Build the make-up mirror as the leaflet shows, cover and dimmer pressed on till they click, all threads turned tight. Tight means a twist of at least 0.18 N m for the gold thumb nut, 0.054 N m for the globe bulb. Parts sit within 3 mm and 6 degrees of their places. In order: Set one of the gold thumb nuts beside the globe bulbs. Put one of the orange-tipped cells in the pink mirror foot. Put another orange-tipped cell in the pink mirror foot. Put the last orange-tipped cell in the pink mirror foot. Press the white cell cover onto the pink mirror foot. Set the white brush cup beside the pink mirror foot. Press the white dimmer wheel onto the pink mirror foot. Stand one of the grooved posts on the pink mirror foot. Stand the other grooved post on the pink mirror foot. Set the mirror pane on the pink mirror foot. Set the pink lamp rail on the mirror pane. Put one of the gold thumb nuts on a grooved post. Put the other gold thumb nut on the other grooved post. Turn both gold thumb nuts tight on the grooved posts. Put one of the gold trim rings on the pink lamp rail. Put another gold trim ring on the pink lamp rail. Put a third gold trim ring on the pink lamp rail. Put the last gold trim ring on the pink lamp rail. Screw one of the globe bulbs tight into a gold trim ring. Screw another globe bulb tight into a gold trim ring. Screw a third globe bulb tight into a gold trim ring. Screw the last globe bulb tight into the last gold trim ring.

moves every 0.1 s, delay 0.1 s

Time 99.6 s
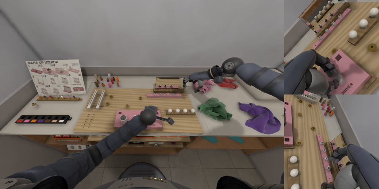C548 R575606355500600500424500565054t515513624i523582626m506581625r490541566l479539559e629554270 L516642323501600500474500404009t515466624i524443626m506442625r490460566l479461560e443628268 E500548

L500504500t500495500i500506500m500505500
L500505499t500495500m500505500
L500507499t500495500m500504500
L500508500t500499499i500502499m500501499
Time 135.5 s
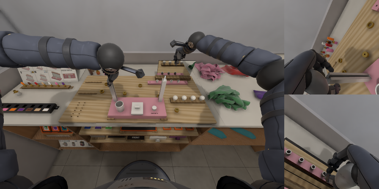C548 R560588403498600510501490600004t515535624i524554626m506553625r490541566l478539560e598542303 L460577339456590504498503400020t515478625i515429626m507456567r490458559l478459554e401523299 E500548

Rt502522491i498490495m499490494r500500498l501500499 Lm500500506r500500503
Rt506542475i495480488m498480486r500500497l501500497 Lm500500502r500500502l500500502
R500499500t510553458i493473481m497473479r500500497 L500499500m500500502r500500502
R500491500t510551460r500500497l501500497 L500491499r500500502l500500502
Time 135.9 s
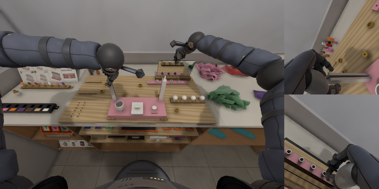C548 R560588403498600509501491600000t515538623i524552625m506552625r490541565l479539558e598542302 L460577339456590504498503400020t516477625i515428626m506457573r490459563l478461557e401523299 E500548

R500481499i493471482m497472479r500500497 L500481499
R497470496r500500497l500500498 L500472499r500501501l501500501
R492463491t510550460r500500497l500500498 L496468500499502499500l501500501
R481464482e500478495 L480474506496508496500
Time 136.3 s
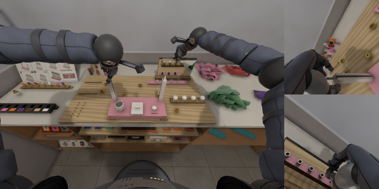C548 R559582402498600509501491600000t515539623i523552625m506552625r490540561l479539555e598540302 L460570339456590504498503400020t516477625i515428626m506457574r490459565l478461559e401521297 E500548

R472468474r500501497l500501498e501478494 L462485512492516491500
R466471469 L447497516490523488500
R464472468 L440505519490526486500
R466473468r500501498l500501499 L439507520492528485500e456535456
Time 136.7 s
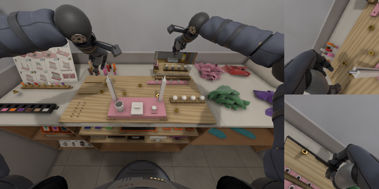C548 R549568393498599510501490600000t516540623i523553625m506552625r490541558l479540553e599532300 L447563344467594502477494403020t516477625i515428626m506457574r490460566l479461559e384526286 E500548

R468474468500500500500 L441508520493529486500
R468474468 L443508519495528486500
R467474468500500500500r499502499l500501499 L447508518497526487500
R466473468e488479497 L459506514499520490500
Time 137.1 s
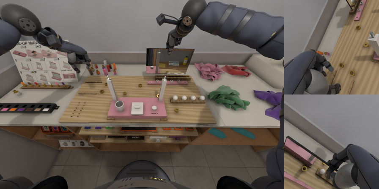C548 R535558379498599510502490599000t516540623i523553625m506552625r490542556l478541552e597525298 L422567353489599500439493421020t516477625i515428626m506457574r490460566l479461559e370540271 E500548

R467473468500500500500e486477497 L474503509500513494500
R468473468e484478498 L489500504500507497500
R468473467500500500500e482480498 L498500500
R467473468e480480497
